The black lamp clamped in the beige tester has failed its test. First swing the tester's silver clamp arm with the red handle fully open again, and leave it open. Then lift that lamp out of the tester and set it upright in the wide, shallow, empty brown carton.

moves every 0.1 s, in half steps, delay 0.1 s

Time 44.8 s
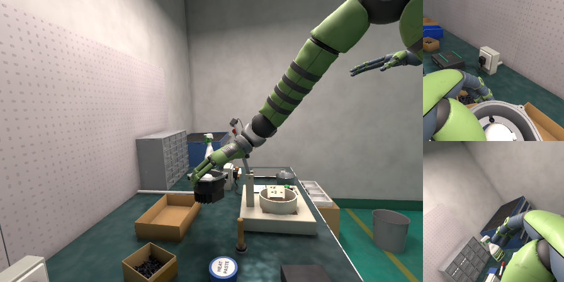C509 R644473435406534502499490599118t515472641i523610644m506610644e783440369 L487555406454577544569500572104t515522643i523403644m506404644e581455346

L380494550503512501500
L380496550503512501500
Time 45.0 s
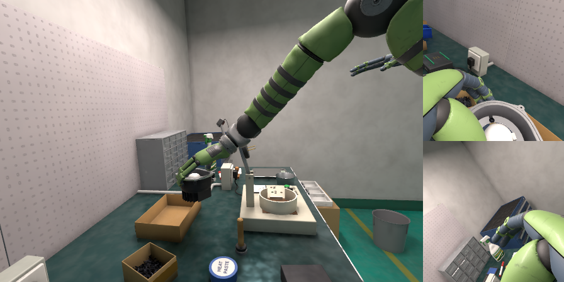C509 R644473435406534502499490599118t515472641i523610644m506610644e783440369 L476555411456577546572500569104t515522643i523403644m506404644e576461349

L381498548503512501500
L390514545503510501500
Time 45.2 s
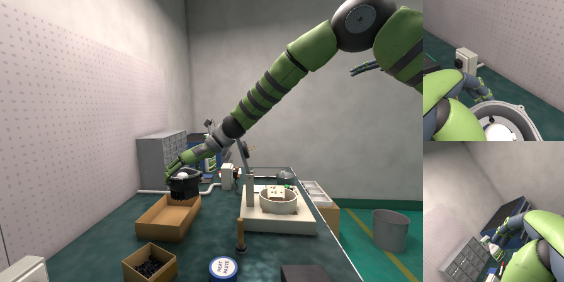C509 R644473435406534502499490599118t515472641i523610644m506610644e783440369 L465555415458577547575500566104t515522643i523403644m506404644e570468352

L409538538503508501500t504465507i498531497
L438560529503506501500
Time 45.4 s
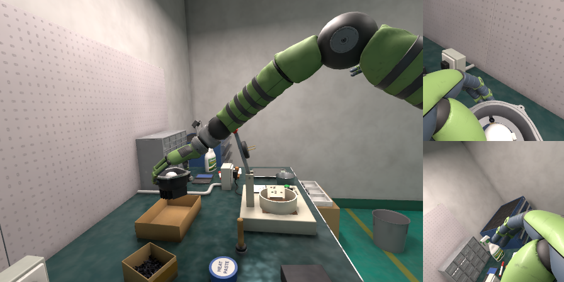C509 R644473435406534502499490599118t515472641i523610644m506610644e783440369 L455557419459577549577500564104t515522643i523403644m506404644e565477354

L468568517
L488554508
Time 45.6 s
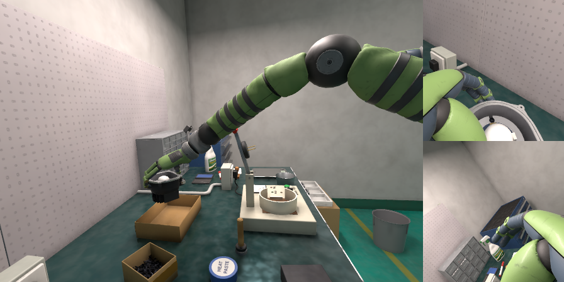C509 R644473435406534502499490599118t515472641i523610644m506610644e783440369 L450563421460577550578500562104t516523643i523403644m506404644e561483356

L499528504
hold
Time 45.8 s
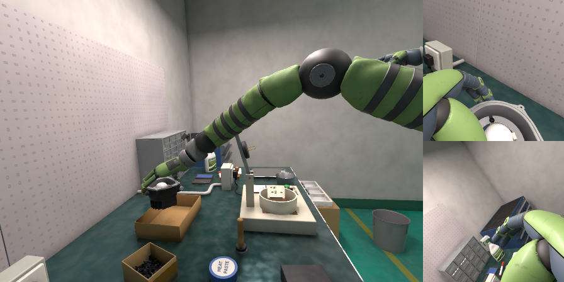C509 R644473435406534502499490599118t515472641i523610644m506610644e783440369 L449569422460577550578500562104t516523643i523403644m506404644e561486357

L504496501500500500500
Lt502465507
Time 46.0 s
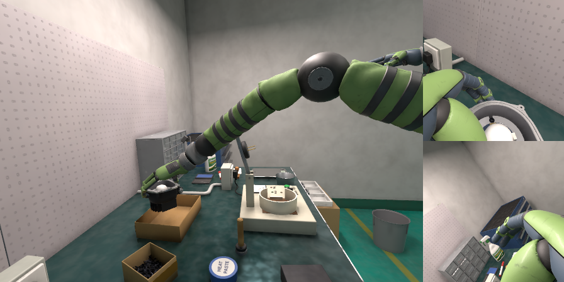C509 R644473435406534502499490599118t515472641i523610644m506610644e783440369 L449569422460577550578500562104t516523643i523403644m506404644e561486357

hold
hold
hold
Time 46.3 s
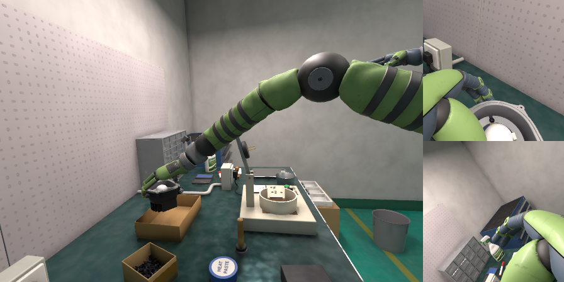C509 R644473435406534502499490599118t515472641i523610644m506610644e783440369 L449569422460577550578500562104t515523642i523403644m506404644e561486357

hold
L504494501
hold
L504494501
Lt502466507i499531497m500516499
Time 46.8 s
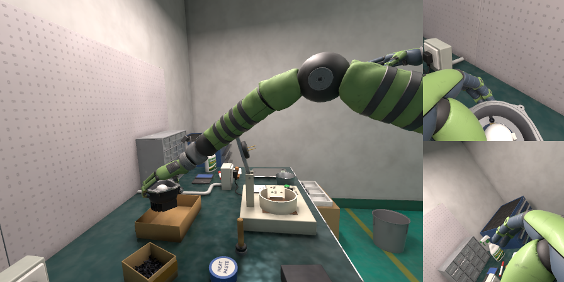C509 R644473435406534502499490599118t515472641i523610644m506610644e783440369 L449569422460577550578500562104t515523642i523403644m506404644e561486357

hold
hold
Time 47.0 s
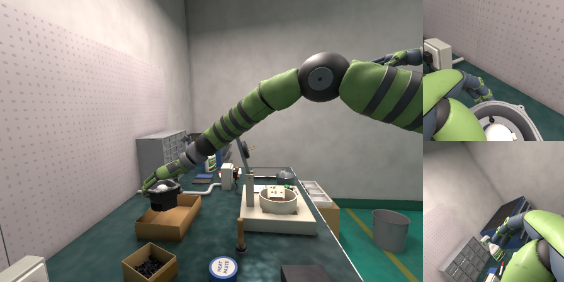C509 R644473435406534502499490599118t515472641i523610644m506610644e783440369 L449569422460577550578500562104t515523642i523403644m506404644e561486357

L504522499
L504550501e499528523
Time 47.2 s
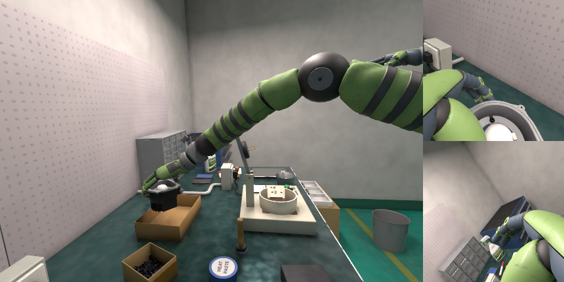C509 R644473435406534502499490599118t515472641i523610644m506610644e783440369 L449569422460577550578500562104t515523642i523403644m506404644e561486357

L504574501
L502572499503500501500
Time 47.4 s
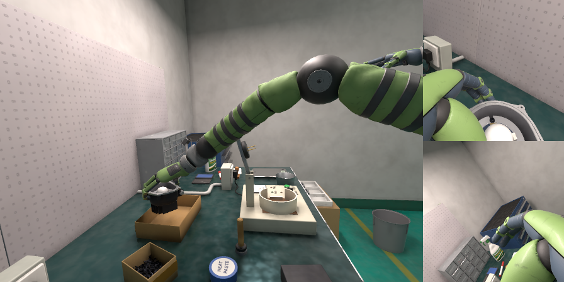C509 R644473435406534502499490599118t515472641i523610644m506610644e783440369 L449575422460577550578500562104t515523642i523403644m506404644e561490360

L503562497
L503548497
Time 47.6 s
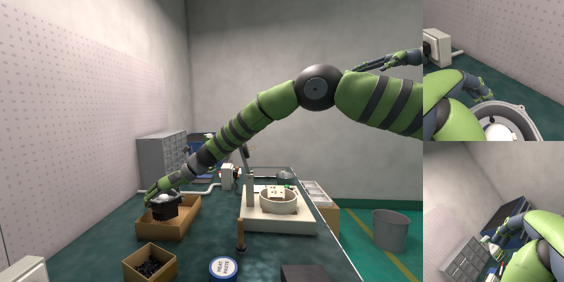C509 R644473435406534502499490600118t515472641i523610644m506610644e783440369 L449582423460577551578500562104t515523642i523403644m506404644e560494362

L503534497
L504522499
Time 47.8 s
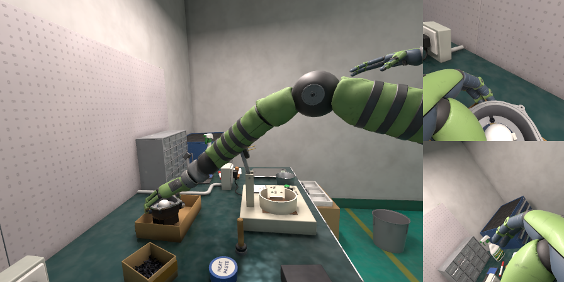C509 R644473435406534502499490599118t515472641i523610644m506610644e783440369 L449587422460576551578499562104t515523642i523403644m506404644e560496363

L504512499
hold
